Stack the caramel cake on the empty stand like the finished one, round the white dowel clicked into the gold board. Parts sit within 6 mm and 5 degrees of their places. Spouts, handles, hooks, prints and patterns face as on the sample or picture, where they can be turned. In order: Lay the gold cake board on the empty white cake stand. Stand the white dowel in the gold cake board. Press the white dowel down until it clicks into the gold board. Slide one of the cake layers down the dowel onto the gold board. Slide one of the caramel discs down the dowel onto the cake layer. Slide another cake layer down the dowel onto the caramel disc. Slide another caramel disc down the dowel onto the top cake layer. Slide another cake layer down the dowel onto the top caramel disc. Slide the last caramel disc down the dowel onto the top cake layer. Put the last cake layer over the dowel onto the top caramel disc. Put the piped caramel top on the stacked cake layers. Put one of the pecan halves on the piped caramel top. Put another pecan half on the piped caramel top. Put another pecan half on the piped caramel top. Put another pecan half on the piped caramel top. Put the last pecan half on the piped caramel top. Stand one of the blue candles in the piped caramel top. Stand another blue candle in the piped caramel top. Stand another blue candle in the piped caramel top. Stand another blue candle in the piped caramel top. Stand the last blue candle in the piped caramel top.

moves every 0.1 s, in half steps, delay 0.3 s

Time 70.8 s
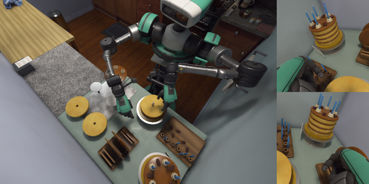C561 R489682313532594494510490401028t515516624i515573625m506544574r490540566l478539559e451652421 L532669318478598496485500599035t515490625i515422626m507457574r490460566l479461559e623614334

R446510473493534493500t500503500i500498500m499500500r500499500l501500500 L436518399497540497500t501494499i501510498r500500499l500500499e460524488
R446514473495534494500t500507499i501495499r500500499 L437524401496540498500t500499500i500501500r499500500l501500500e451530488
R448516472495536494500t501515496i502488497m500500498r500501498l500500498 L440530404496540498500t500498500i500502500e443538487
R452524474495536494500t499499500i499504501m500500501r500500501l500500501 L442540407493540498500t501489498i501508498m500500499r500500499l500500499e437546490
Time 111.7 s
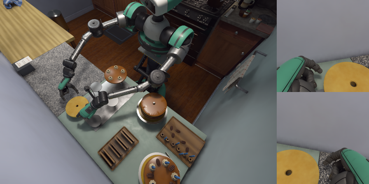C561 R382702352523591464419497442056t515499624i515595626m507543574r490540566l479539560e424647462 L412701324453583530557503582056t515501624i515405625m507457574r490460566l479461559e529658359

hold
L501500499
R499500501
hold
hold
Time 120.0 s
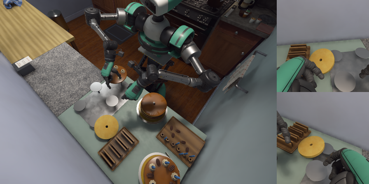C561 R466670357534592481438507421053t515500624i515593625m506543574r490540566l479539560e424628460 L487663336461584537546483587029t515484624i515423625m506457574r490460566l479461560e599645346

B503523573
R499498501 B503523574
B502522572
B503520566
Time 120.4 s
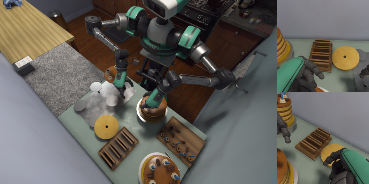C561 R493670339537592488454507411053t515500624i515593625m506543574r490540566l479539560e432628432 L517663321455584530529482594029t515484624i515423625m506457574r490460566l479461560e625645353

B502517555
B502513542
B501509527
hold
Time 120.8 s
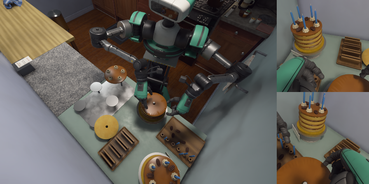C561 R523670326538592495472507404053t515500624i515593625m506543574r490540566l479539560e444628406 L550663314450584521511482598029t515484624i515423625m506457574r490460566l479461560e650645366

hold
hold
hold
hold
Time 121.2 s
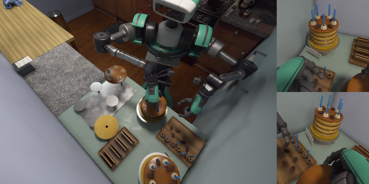C561 R531670324538592497476507403053t515500624i515593625m506543574r490540566l479539560e449628400 L558663313449584518506482598029t515484624i515423625m506457574r490460566l479461560e655645369

hold
hold
hold
R497500500 L496500501
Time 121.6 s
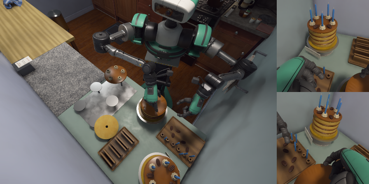C561 R530670324538592497476507403053t515500624i515593625m506543574r490540566l479539560e448628400 L558663313449584518506482598029t515484624i515423625m506457574r490460566l479461560e655645369

R487500498 L489500499
R473502494500498500500 L473504497501498499500
R450506489501496501500 L449506495503498497500
R430510485 L424510493504498499500
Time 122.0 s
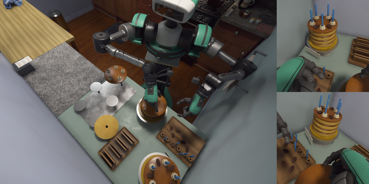C561 R529670324538592497476507403053t515500624i515593625m506543574r490540566l479539560e448628401 L557663313449584518506482598029t515484624i515423625m506457574r490460566l479461560e655646369

R415512480501496501500 L410514493504496496500
R410512479503496503500 L405518494504496496500
R410514479503496503500e476508530 L408518494503494497500
R410516479500496503500 L410520493503494497500
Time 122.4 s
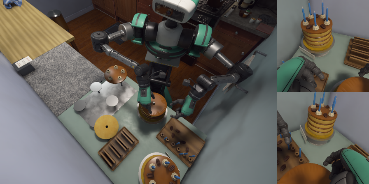C561 R516672321537593499479507403053t515500624i515593625m506543574r490540566l479539560e443631406 L543665311450584520504479598029t515484624i515423625m506457574r490460566l479461560e643647360

R410516479500496503500 L411522494503494497500e417496470
R409518477501496504500 L408526497503494497500e418498477
R406520477501496504500 L407528495503492497500e414498483
R403522477501496504500 L407532495503490497500
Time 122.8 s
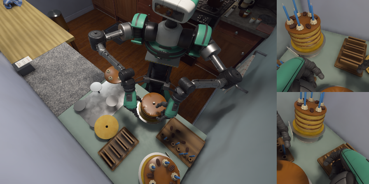C561 R497675316535594501481508402053t515500624i515593625m506543574r490540566l479539560e438633411 L524670310451585521500476597029t515484624i515423625m506457574r490460566l479461560e626648352

R403524477503496506500 L407536495501490499500
R402526475503496506500 L408540497501488499500
R402526475501496507500 L411544497501488499500
R401532477501494507500 L414550500501486499500
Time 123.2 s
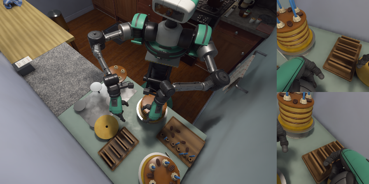C561 R477680311532595504484509402053t515500624i515593625m506543574r490540566l479539560e436637414 L505677309452585520493474596029t515484624i515423625m506457574r490460566l479461560e607648349

R401534477500494508500e509512483 L416558503499484499500
R401538477500496508500e514512477 L419566503497482500500
R402542478501496510500e520514471 L429574505497478500500e416512533
R409546480502494511500 L442580507496476498500e422506533
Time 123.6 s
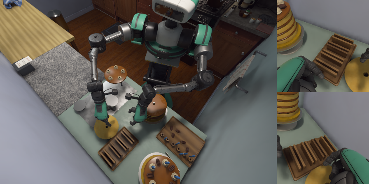C561 R456687306528596506488510401053t515500624i515593625m506543574r490540566l479539560e438640411 L486687308452586516484473595029t515484624i515423625m506457574r490460566l479461560e587650352

R423542483501494513500 L457576506494478500500e439510531
R440536490499496511500 L473564506493480501500
R462522494500498508500 L487544506494484500500
R479514498 L495528507497490500500
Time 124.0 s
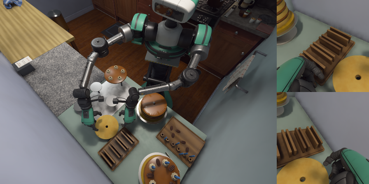C561 R437696302521597508491510401053t515500624i515593625m506543574r490540566l479539560e443644405 L473703309451587507470475592029t515484624i515423625m506457574r490460566l479461560e570652358

R493504498500500503500 L500512503
hold
L500500500
hold
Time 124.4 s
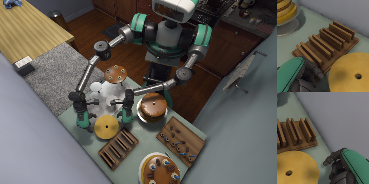C561 R431699301517598509492510401053t515500624i515593625m506543574r490540566l479539560e446645402 L472710309450587501462478590029t515484624i515423625m506457574r490460566l479461560e566655361

hold
hold
hold
L503500500
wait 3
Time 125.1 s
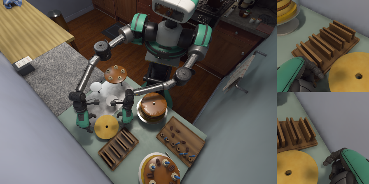C561 R431699301517598508492510401053t515500624i515593625m506543574r490540566l479539560e445645402 L472710309450587501462478590029t515484624i515423625m506457574r490460566l479461560e566655361

R500508500 L499508501
R499520501 L497518503
R497532503 L496530504
R496536504 L493534504
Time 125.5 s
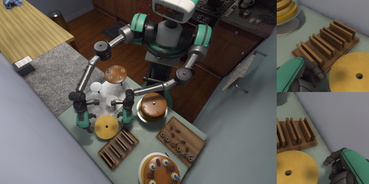C561 R431700301517598508492510401053t515500624i515593625m506543574r490540566l479539560e446646402 L472710309450587501462478590029t515484624i515423625m506457574r490460566l479461560e566656361

R498530504499500501500 L490528504
R504522504 L489516502
R513512505 L486504499
R518506505 L483498496
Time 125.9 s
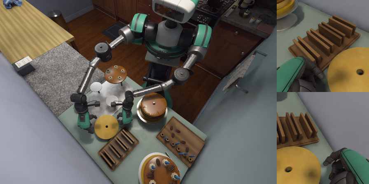C561 R431707302516598508492510401053t515500624i515593625m506543574r490540566l479539560e446649402 L470717310450587501462477590029t515484624i515423625m506457574r490460566l479461560e564658364

R517504504 L485494498
R515504502 L486492499
R513498502501498499500i502497501 L489488499i502501501
R511492501 L492484500499502501500
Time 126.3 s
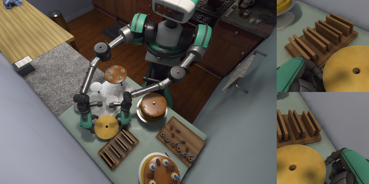C561 R433708302516598508491509401055t515500624i513596625m506543574r490540566l479539560e444649404 L468717309451587501462478590030t515484624i514422625m506457574r490460566l479461560e559658368

R510486499i505494502 L494480500t501500500i503504501
R508486500i505492502 L494480500t501498500i503503500r500499499
Ri506491502 Li502503500m500500499l500500499
R508496503i505490502
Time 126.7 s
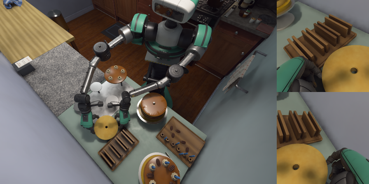C561 R434707302516598508491509401056t515500624i512598624m506543574r490540566l479539560e443649405 L467715309451587501462478590031t515484624i513419626m506457574r490460566l479461560e558657368

Ri505490502 Lr500500499
Ri505490502 Lm500500499
R507500502i505490501 L497494503
R503498506500500497500 L493490504497504503500
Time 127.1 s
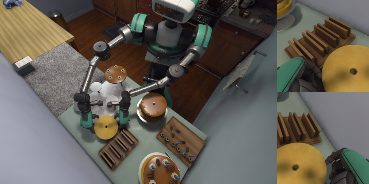C561 R434706303516598508491509401055t515500624i514596625m506543574r490540566l479539560e443648405 L466714309451587501462478590030t514483624i513419625m506457573r491459565l479461559e557657368

R495496513500504494500i504491501 L488486505496506504500
R488496519499508490500 L483482508493508507500
R482496525499510487500 L478480512490510507500
R477498529498512486500i503493501e479498530 L474480513488512508500
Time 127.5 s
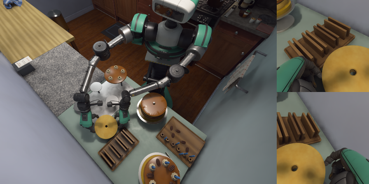C561 R433706303517598507488509401053t515500624i516593625m506543574r490540566l479539560e442648406 L466713309450587500463479591030t514483624i513419625m506457572r491460565l479461559e558657368

R476502533497512484500e476498533 L471482513490514509500
R474504534497514484500t500501500i503494501 L471484513488516511500
R474504534497516484500 L471486513488518511500
R476502533495516483500 L470484514489518512500e507496493
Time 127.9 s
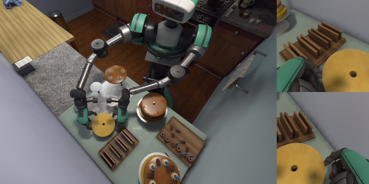C561 R427705309526596503480509402053t515500624i516592625m506543574r490540566l479539560e437648412 L461710311446584498471483594030t514483624i513419625m506457572r491460565l479461559e559656367

R476504533495516483500i502495501 L470484514489516512500
R476504533494516484500 L470486514489516512500
R480506532494514487500 L471490513491516511500
R488508522495508491500 L481498509494512508500i502502500
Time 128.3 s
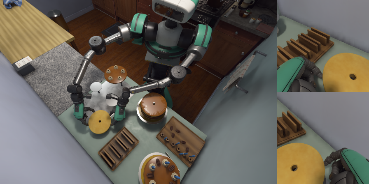C561 R421706315536593496468508406053t515500624i516592626m506543574r490540566l479539560e433649421 L456708313440580498482489598030t514483624i513419625m506457572r491460565l479461559e561656365

R495512510497504494500t500498500i502498501 L491504505497508506500
R491508502i502499501 L506506500t501504500i501498500
R486504502 L517504498t501512500i501491500m500500501r499500501
R481500503i501500500 L523500498t500518500i501486500m500500502l500500501
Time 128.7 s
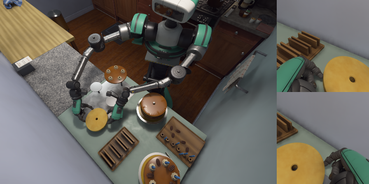C561 R417708320542590490461508408053t515500624i516592626m506543574r490540566l479539560e431651427 L452707314436577499490493599030t514483624i514419625m506457572r491460565l479461559e561657366

R484500503i498503499 L518500500
R491498502i497504499 L510498499r500500501
R496498501i498503499 L504500499
hold
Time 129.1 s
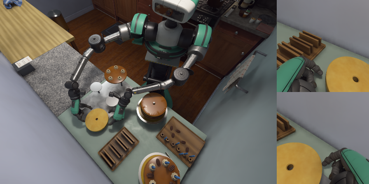C561 R414709320542590490461508408055t515498624i517592626m506543574r490540566l479539560e431651425 L455708314436576499491493599052t515499625i515407626m506457574r490460565l478461559e566658363

Ri500501500
R501500499500498500500
R500500494500492506500 L499500499497504497500
R501500489499484511500i500499500 L497502494496506496500
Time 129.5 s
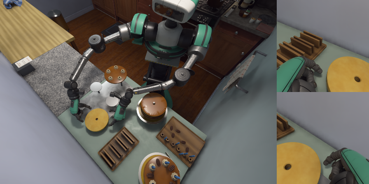C561 R413709320542590490461508408056t515498624i515595625m506543574r490540566l479539560e431651425 L456708314436576499491493599055t515501624i515405625m506457574r490460566l478461560e566658362

R500500482499476517500 L495502491495510494500
R501502477498470521500 L493504490493512493500
R500502476496468522500 L493504490492514491500
R500502479495468521500 L493504490492514491500
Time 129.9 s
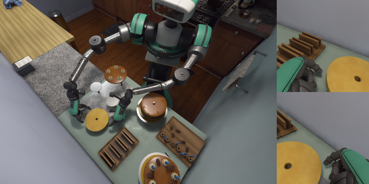C561 R413709318537593494471505405056t515498624i515595626m506543574r490540566l479539560e433652421 L455708313438578500495496600055t515501624i515405625m506457574r490460566l478461560e565658363

R505500482494474517500 L490502492493510493500
R511502488495482513500 L487502495494506497500
R516500494 L482500500
R518500500 L480500502
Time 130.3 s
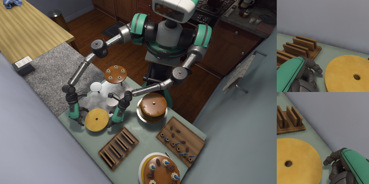C561 R413710314524597497492499400056t515498624i515595626m506543574r490540566l479539560e437653414 L454709311443582501504501600055t515501624i515405625m506457574r490460566l478461560e562657365

R517498501500500500500 L483498502
R516500499 L486498502500500500500t501500500
hold
R510500499t503500500 Lt504499500
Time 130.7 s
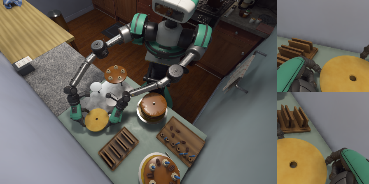C561 R416710313521598497495498400056t513498624i514595625m506543574r490540566l479539560e437653415 L451710311443582501505502600056t513502624i514405625m506457574r490460566l478461560e556657370

Rt505500501i504499501
Lt505499501i502499500
R509498498t506499501 Lt506499501
R509490498t505500500 L496492504t507499501i503499500
